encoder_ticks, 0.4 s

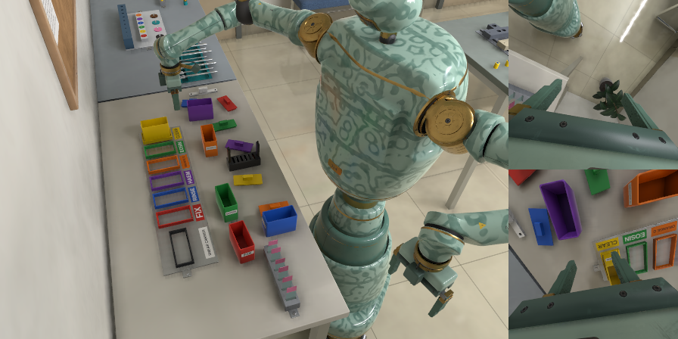R joints 61 83 -69 83 114 -90 45, 396 -580 120, 1 0 -100, 31 95 0, 65. L joints 48 104 -58 137 111 -85 61, 269 409 178, 1 -1 -100, 0 100 -1, 110. Torso joints 368. Base. Camera 823 631 1039, -37 -60 -71, -85 53 0
2740,2991,1264,2993,3345,1023,2554,65,2593,3233,1385,3606,3310,1081,2746,110,368,0,0,2048

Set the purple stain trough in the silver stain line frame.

2655,3152,1210,3131,3344,1188,2507,65,2593,3232,1385,3605,3310,1079,2746,110,368,0,0,2048
